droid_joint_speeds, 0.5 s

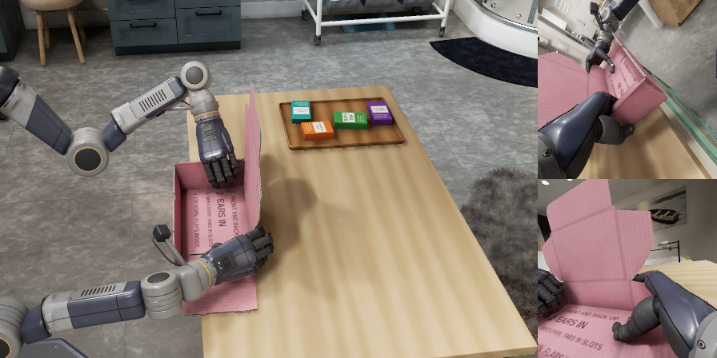R joints 23 21 -19 79 75 -44 -19, 614 -98 890, 30 81 -50, 90 -7 43, 65, tips 17 7 122, 20 86 125, 3 89 125, -13 90 122, -27 79 111. L joints -4 48 14 69 29 -106 -91, 582 129 880, 24 0 -97, 1 100 0, 7, tips 17 -45 123, 22 -66 124, 5 -67 123, -12 -67 121, -28 -69 109. Torso joints 533. Base. Camera 524 -1054 1783, 12 79 -61, 99 -14 1

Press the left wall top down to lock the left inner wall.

[0.00, 0.00, 0.00, 0.00, 0.00, 0.00, 0.00, 0.22, 0.000, 0.000, 0.000, -0.002, 0.001, -0.002, 0.000, 0.000, 0.000, 0.002, 0.000, 0.000, 0.000, 0.000, 0.000, -0.06, -0.36, 0.02, 0.50, 0.12, 0.39, -0.31, 1.00, 0.001, 0.003, 0.001, 0.000, 0.004, 0.000, 0.000, 0.006, 0.000, -0.001, 0.007, 0.000, 0.001, 0.000, 0.000, 0.000, 0.000, 0.000, 0.000]
